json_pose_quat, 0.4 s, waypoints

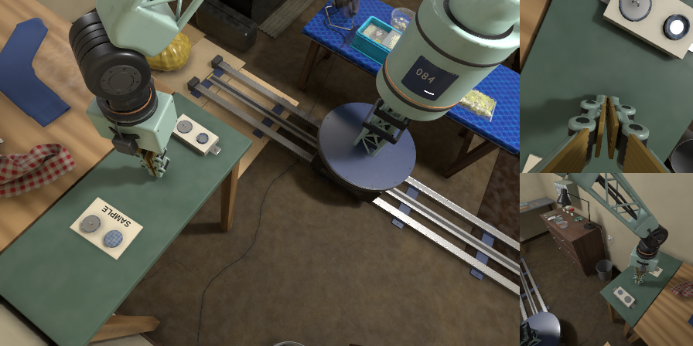R 853 -440 37, 0 0 -100, -34 94 0, 3. Camera 1026 -123 712, -41 -15 -90, -56 82 11
{"arm": {"position": [0.853, -0.440, 0.037], "rotation": [0.000, 0.172, -0.985, 0.001], "gripper": 0.003}}

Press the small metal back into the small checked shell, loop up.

{"arm": {"position": [0.805, -0.430, 0.085], "rotation": [0.001, 0.172, -0.985, 0.000], "gripper": 0.000}}
